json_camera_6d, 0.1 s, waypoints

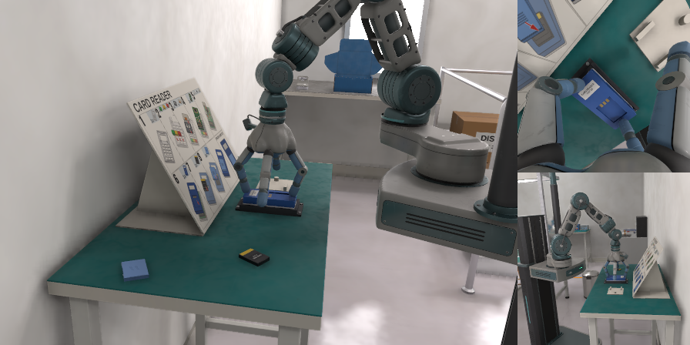R 26 37 1086, -3 95 32, 99 7 -14, 91, tips 0 -56 158, 124 0 138, 0 54 157, -124 0 138. Base. Camera 429, 3 -95 -32
{"arm": {"position": [0.026, 0.037, 1.086], "rotation": [0.159, -0.310, 0.937, 0.987, 0.075, -0.143], "gripper": 0.091, "thumb": [0.000, -0.056, 0.158], "index": [0.124, 0.000, 0.138], "middle": [0.000, 0.054, 0.157], "ring": [-0.124, 0.000, 0.138]}, "base": [0.000, 0.000, 0.000]}

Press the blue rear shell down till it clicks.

{"arm": {"position": [0.026, 0.038, 1.087], "rotation": [0.168, -0.308, 0.936, 0.985, 0.080, -0.150], "gripper": 0.090, "thumb": [0.000, -0.055, 0.158], "index": [0.124, 0.000, 0.138], "middle": [0.000, 0.055, 0.158], "ring": [-0.124, 0.000, 0.138]}, "base": [0.000, 0.000, 0.000]}
